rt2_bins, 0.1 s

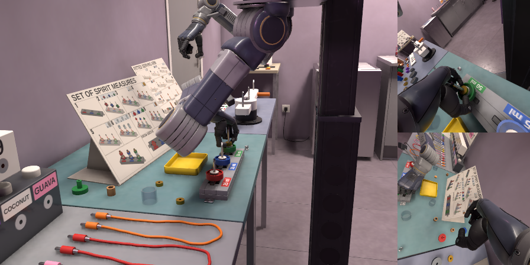R 392 -271 313, 0 0 -100, 50 86 0, 17, tips 17 24 106, 17 70 107, 6 44 74, -10 40 66, -21 39 60. L 210 -29 52, -10 4 -99, 40 92 0, 16, tips 17 -25 107, 17 -69 108, 7 -43 74, -10 -39 64, -21 -39 58. Base. Camera -16 1117 447, 26 -92 -28, -96 -26 -4

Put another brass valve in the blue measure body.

0 128 128 128 128 128 128 208 128 128 128 128 128 128 128 128 128 128 128 128 128 128 128 128 128 135 128 128 128 212 128 128 128 128 128 128 128 128 128 128 128 128 128 128 128 128 128 128
